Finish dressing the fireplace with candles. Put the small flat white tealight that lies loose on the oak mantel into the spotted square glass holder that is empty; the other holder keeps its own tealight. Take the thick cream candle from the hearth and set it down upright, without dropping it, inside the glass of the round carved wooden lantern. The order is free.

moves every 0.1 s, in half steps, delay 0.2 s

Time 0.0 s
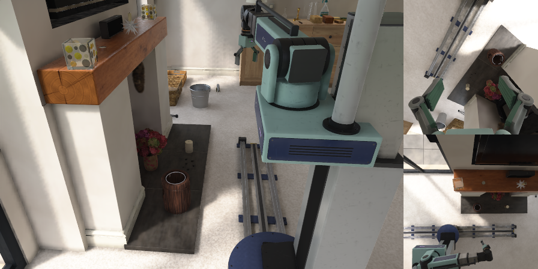C530 R554604607500600500414500449096e557549582

hold
R488498501504492500500
R468494501512482501500
R444488503522468502500
R424484503532458501500
R410480505536450501500
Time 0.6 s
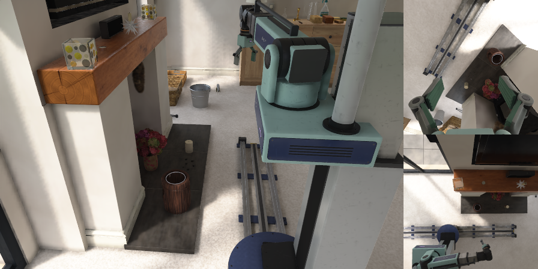C530 R550603607499600505418502442096e554549579

R402478505540444500500
R396478506540440500500
R390476507542438498500
R382474505540434496500
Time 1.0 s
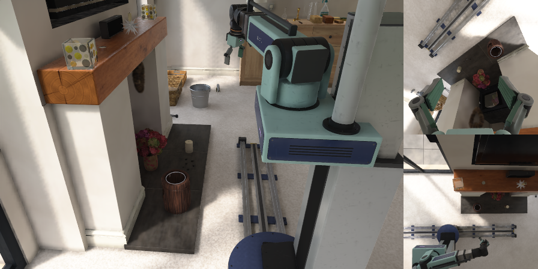C530 R533600608493596528443519420096e544548569

R372472504535430493500
R366470505529428487500
R362470505525426484500
R362470503518426480500
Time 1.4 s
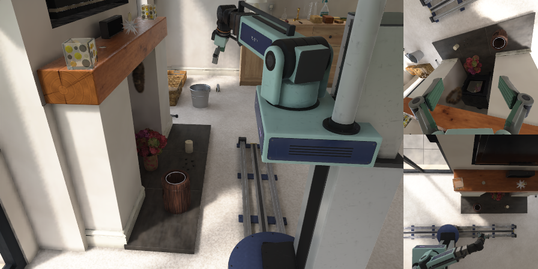C530 R512595609484589542479538410096e532547562

R363470501516426478500
R363468501514426477500
R362468503516426476500
R362466503516426476500
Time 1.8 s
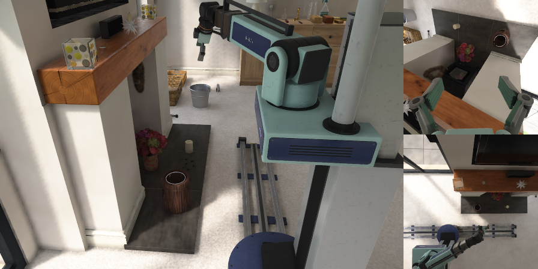C530 R489590609478588542522547414096e516544563

R362466503518428478500
R363466501518428478500
R364468503518428478500
R364470503520428476500
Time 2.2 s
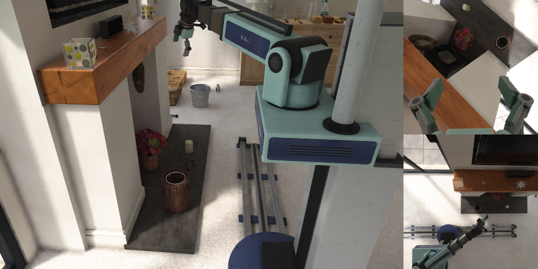C530 R469585609473587541556549433096e498539566

R362470503520428476500
R362470503522428478500
R362468505522428478500
R362470505524428478500
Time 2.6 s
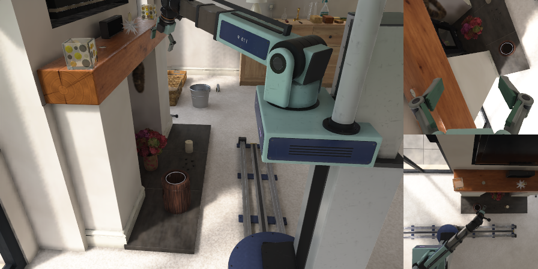C530 R446580610469587539584544468096e480535569

R362472505524428478500
R362476505526428479500
R360478508524428480500
R360482510524428478500
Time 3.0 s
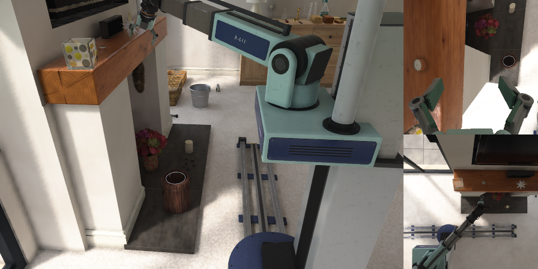C530 R424575611465586537593534510096e461531572

R360486510526428477500
R363496513526430475500
R365506515526432475500
R383520519522440478500
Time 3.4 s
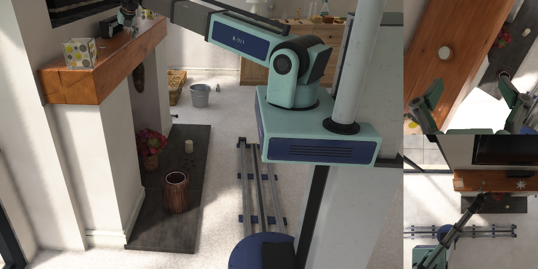C530 R398573613461586534582515555096e441528577

R410534521518452480500
R442542520513468487500
R464544518507482493500
R479534512
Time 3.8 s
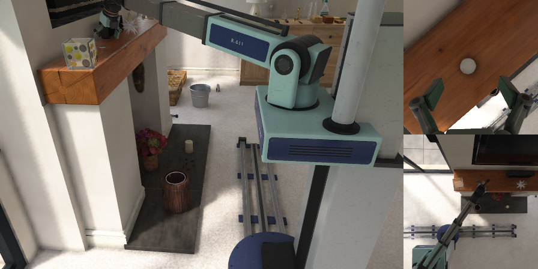C530 R384577616462587532566501575096e425532582

R491520507
R498508502
hold
hold
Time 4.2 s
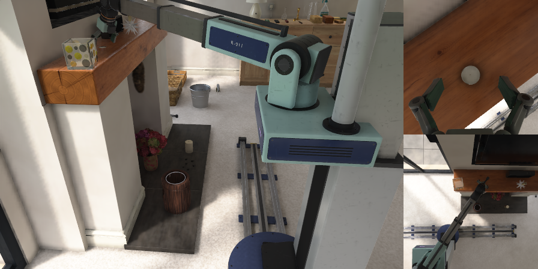C530 R381582617462587532564500577096e422535583

R498512502
R494522505500500500460
R494524505500500500460
R496514504500500500460
hold
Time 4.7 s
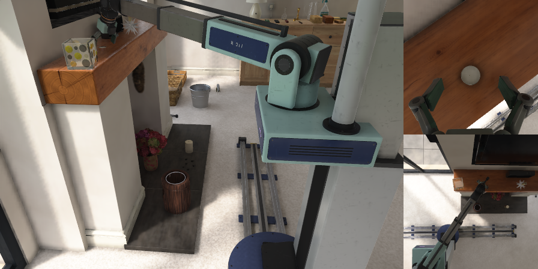C530 R381584617462587532564500577096e422538584

R500500500500500500460
R500500500500500500477
hold
hold
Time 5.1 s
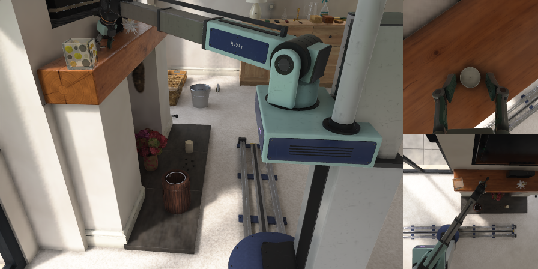C530 R381585618462587532564500577042e422538584

R500496498500500500497
R507478491498500498500
R516456478
R520434454493500495500
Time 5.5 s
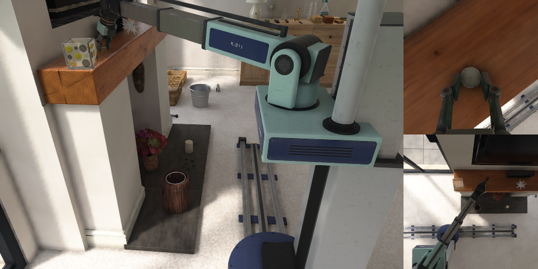C530 R381585618462587532564500577036e422538584

R519422430491500491500
R509416407489502487500
R502418393489502485500
R495422384486502483500
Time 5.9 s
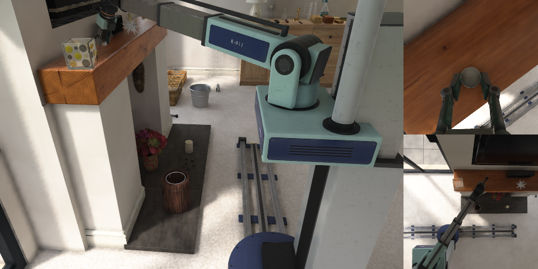C530 R384574610465589529564500577036e423526577

R491426382486500483500
R488430381486500483500
R486434379487500485500
R484444373487500485500
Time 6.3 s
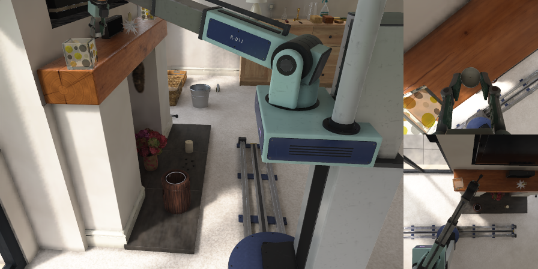C530 R383561591473594523565500576036e417512563

R481454371487500485500
R481472371487502485500
R482488377489502485500
R484500399489500487500
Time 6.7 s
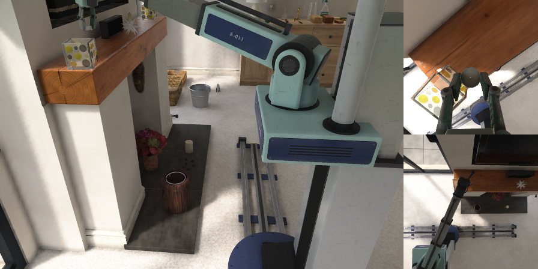C530 R380552568482597515565500576036e411504548

R486506423
R492506457495500494500
hold
R499502494
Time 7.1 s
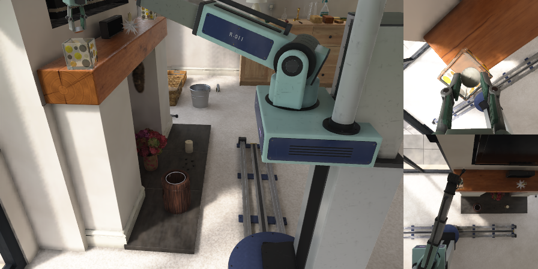C530 R378552553488599510565500576036e406503537

R500502500498500500500
hold
hold
hold
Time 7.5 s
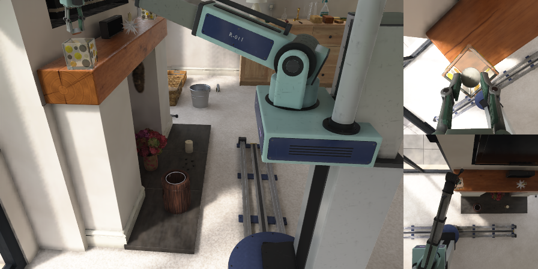C530 R378552552489599510565500576036e406503537

R500522500
R498546500500502500500
R498568500
R498574498
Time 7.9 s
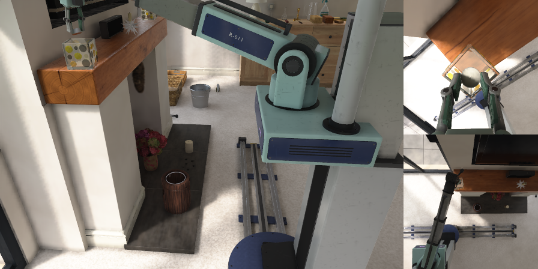C530 R377555552489599509565500576036e406506537

R500574498
R500572498
R500566500
R500558500
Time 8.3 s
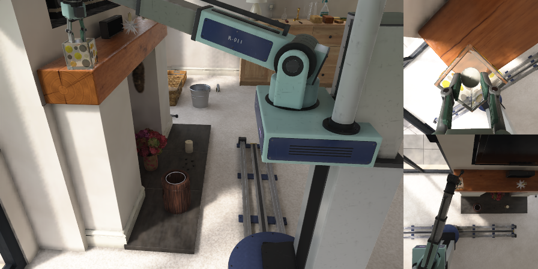C530 R377566552489599509566500575036e406517537

R500552500
R500546500
R500536500
R500528500
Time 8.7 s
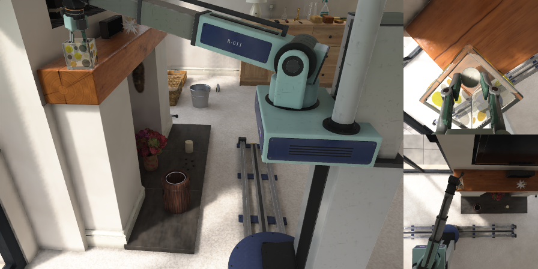C530 R377575552489599510566500575036e406525537

R500522500
R500518500
R500512500
hold
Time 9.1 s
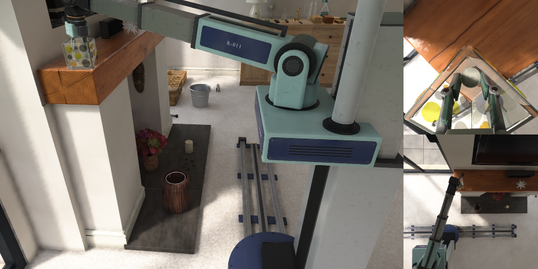C530 R377580552489599509566500575036e406529537

hold
R500504500500500500507
hold
hold
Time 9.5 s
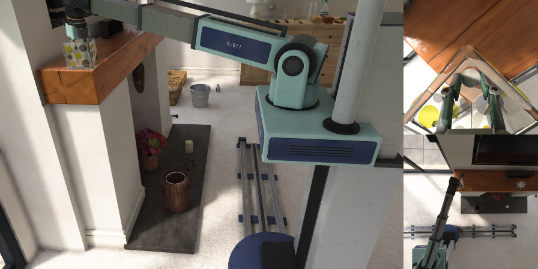C530 R377581552489599510566500575036e406529537

hold
R500496500
R500480500
R500460500
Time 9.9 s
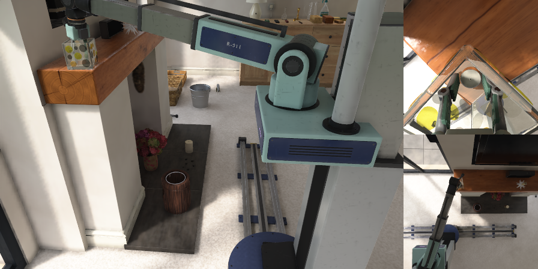C530 R377582552489599510566500575043e406530537

R500438500
R500422500
R500414500
R502408502
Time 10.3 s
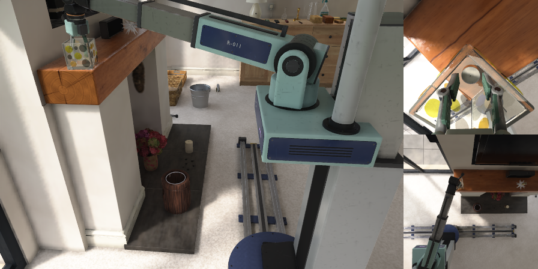C530 R377573552489599510566500575043e406522537

R511406505503502508500
R525410510506502516500
R558430522511502527500
R592454535515502535540
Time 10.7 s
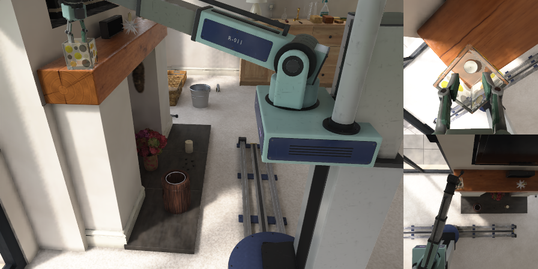C530 R378560553487599510566501575043e409509537

R615490547518504536540
R622520552519504534540
R612554553517504529535
R600580553516504521500
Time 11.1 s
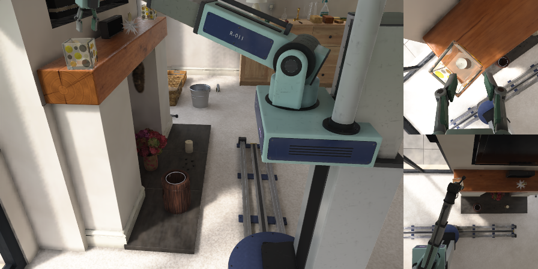C530 R392553558469593518566507574072e434509537

R585600550511506513500
R571614547509506507500
R559624545504506502500
R548630542504506500500
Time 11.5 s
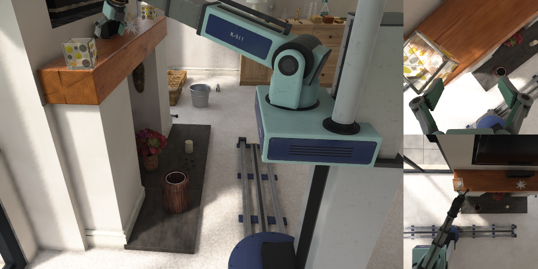C530 R409566567459587527567509573095e453525539

R540634538502506498500
R534636537
R530636537502504498500
R526638536502504498500
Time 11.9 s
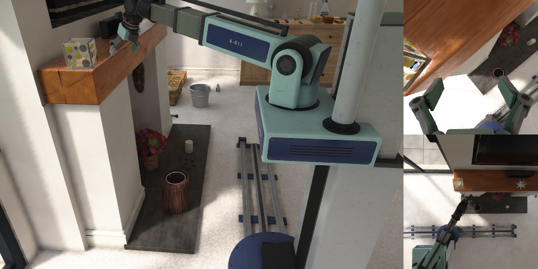C530 R417590575460587530570508571095e460544543

R524638536502506500500
R521638534500506500500
R522638536500506500500
R522636540502506498500
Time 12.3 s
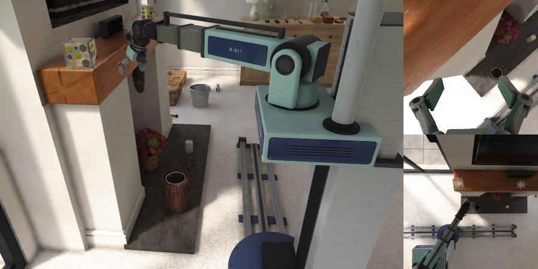C530 R421610580461587531572507570095e463563547

R522636544
R520634544502504498500
R518630542502504498500
R518624540500504500500
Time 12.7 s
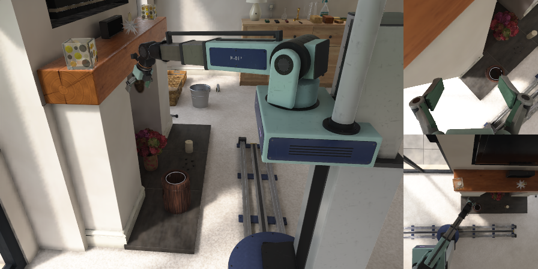C530 R424633587462587533574506567095e465582553

R515602535500504500500
R512578525
R508546515
hold
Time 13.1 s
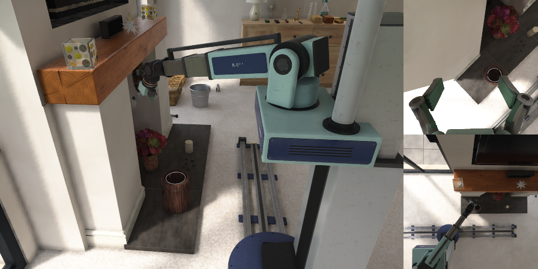C530 R427652593463586534575506566095e466598558

hold
hold
hold
B500498500
